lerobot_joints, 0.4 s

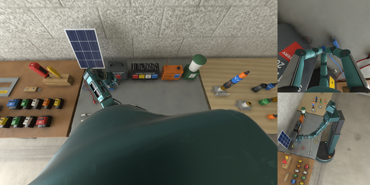R joints -10 27 77 -46 -99 -90, 562 -11 37, 16 -8 -98, -4 100 -8, 9, tips 0 -14 150, 11 6 150, -11 6 150. Torso joints 678. Base. Head -25 64. Camera 86 -26 752, 39 -18 -90, -42 -91 0
{"j1.pos": -9.9, "j2.pos": 27.4, "j3.pos": 77.4, "j4.pos": -46.2, "j5.pos": -98.9, "j6.pos": -89.7, "grip.pos": 6, "thumb_x.pos": 0.0, "thumb_y.pos": -13.9, "thumb_z.pos": 150.4, "index_x.pos": 10.6, "index_y.pos": 6.1, "index_z.pos": 149.9, "middle_x.pos": -10.7, "middle_y.pos": 6.2, "middle_z.pos": 149.9, "t1.pos": 678.4, "forward.pos": 0.0, "left.pos": 0.0, "turn_left.pos": 0.0, "pan.pos": -25.0, "tilt.pos": 64.2}

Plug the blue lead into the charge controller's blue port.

{"j1.pos": -10.1, "j2.pos": 27.1, "j3.pos": 79.9, "j4.pos": -46.7, "j5.pos": -100.6, "j6.pos": -91.2, "grip.pos": 4, "thumb_x.pos": 0.0, "thumb_y.pos": -12.1, "thumb_z.pos": 150.2, "index_x.pos": 9.1, "index_y.pos": 5.4, "index_z.pos": 149.9, "middle_x.pos": -8.4, "middle_y.pos": 5.0, "middle_z.pos": 149.8, "t1.pos": 678.4, "forward.pos": 0.0, "left.pos": 0.0, "turn_left.pos": 0.0, "pan.pos": -25.0, "tilt.pos": 64.2}
